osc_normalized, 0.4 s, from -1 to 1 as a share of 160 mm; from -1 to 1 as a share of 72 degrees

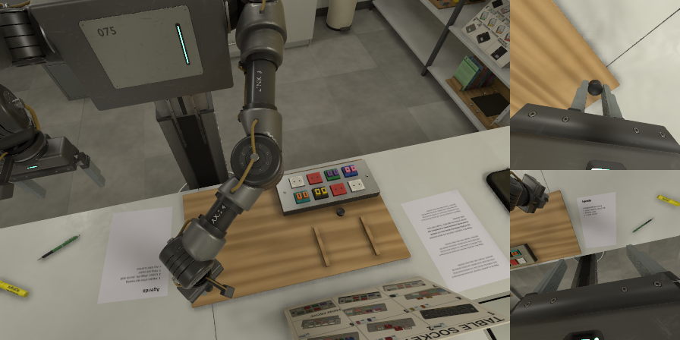R 367 -202 428, 0 0 -100, 0 -100 0, 110. L 537 0 80, 0 0 -100, 60 -80 0, 25. Base. Camera 745 130 935, -54 7 -84, 20 98 -4

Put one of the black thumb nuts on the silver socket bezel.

[0.000, 0.000, 0.000, 0.000, 0.000, 0.000, -1.00, -0.308, 0.357, 0.135, 0.001, -0.003, 0.353, 0.73, 0.000, 0.000, 0.000]
